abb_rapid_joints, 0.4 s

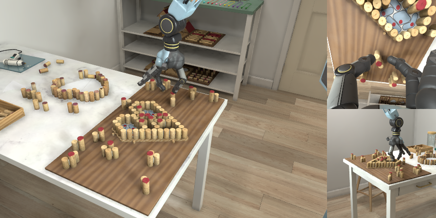R joints 49 59 11 90 -18 31 -14, 607 -480 112, 2 0 -100, 97 -24 2, 30, tips 0 -28 176, 30 121 161, 0 25 178, -30 125 157. Torso joints 651. Camera 535 640 722, 7 -84 -54, -99 -10 2
MoveAbsJ [49.4,59.5,11.4,90.4,-18.1,31.0,-14.4], vmax, fine, tool0;
g_MoveTo 29.7;
Set_thumb [0.0,-27.9,176.1];
Set_index [30.3,120.7,160.5];
Set_middle [0.0,25.1,178.0];
Set_ring [-30.3,124.6,156.8];
Set_torso [651.3];

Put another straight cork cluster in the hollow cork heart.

MoveAbsJ [53.3,61.1,12.8,87.9,-20.4,31.8,-16.8], vmax, fine, tool0;
g_MoveTo 30.0;
Set_thumb [0.0,-28.0,176.0];
Set_index [30.3,125.9,155.8];
Set_middle [0.0,25.5,177.9];
Set_ring [-30.3,124.1,157.2];
